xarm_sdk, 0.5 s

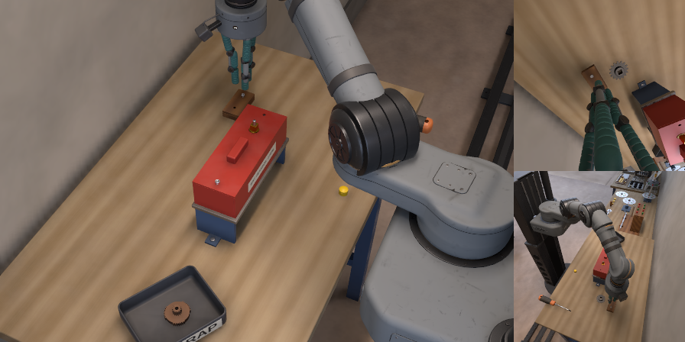R 577 -333 86, -1 0 -100, -98 -22 1, 17. Base. Camera 70 694 1059, 28 -61 -74, -91 -42 0
arm.set_servo_cartesian([576.8, -332.8, 85.8, 179.6, 0.2, -77.4])
arm.set_gripper_position(112)
base.move(0.0, 0.0, 0.0)

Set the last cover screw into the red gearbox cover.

arm.set_servo_cartesian([587.7, -363.4, 45.5, 180.2, -0.1, -59.2])
